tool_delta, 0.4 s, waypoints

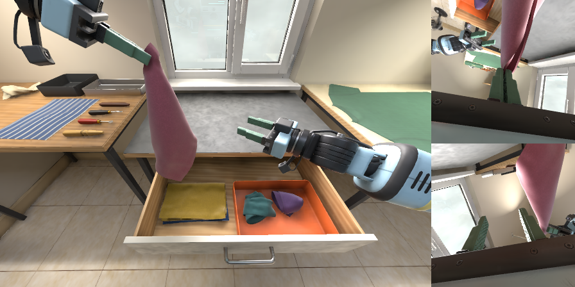R 91 247 341, -81 6 58, -58 0 -81, 55. L -146 69 333, 76 60 25, -32 1 95, 3. Base. Head 0 43. Camera 611, 0 68 73, 100 0 0

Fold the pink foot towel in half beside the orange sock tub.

L500500500500500500497 B500500500
